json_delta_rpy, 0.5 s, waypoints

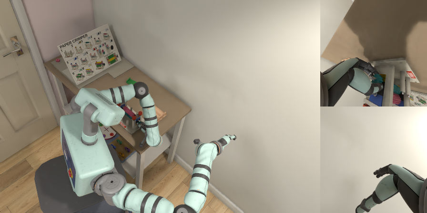R 649 -242 311, 47 7 -88, 87 13 48, 81, tips 13 -10 103, 18 89 104, 3 90 105. L 396 187 56, -37 93 -3, -68 -25 69, 18, tips 14 -23 104, 21 -54 105, 6 -54 104. Base. Camera -1 -626 1363, 34 53 -78, 89 -44 9

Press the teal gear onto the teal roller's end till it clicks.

{"right": {"position": {"x": -1.4, "y": 3.4, "z": 1.7}, "rotation": {"roll": -0.2, "pitch": 0.0, "yaw": 0.0}, "index": {"index_x": 0.0, "index_y": -0.1, "index_z": 0.0}}, "left": {"position": {"x": 3.6, "y": -11.7, "z": -0.4}, "rotation": {"roll": 0.1, "pitch": 0.2, "yaw": 0.1}, "grip": 0.04, "thumb": {"thumb_x": 1.8, "thumb_y": -26.5, "thumb_z": -9.8}, "index": {"index_x": -2.6, "index_y": 12.7, "index_z": -4.0}, "middle": {"middle_x": -1.0, "middle_y": 13.0, "middle_z": -4.6}}, "base": {"forward": -0.3, "left": 0.7, "turn_left": 0.1}}
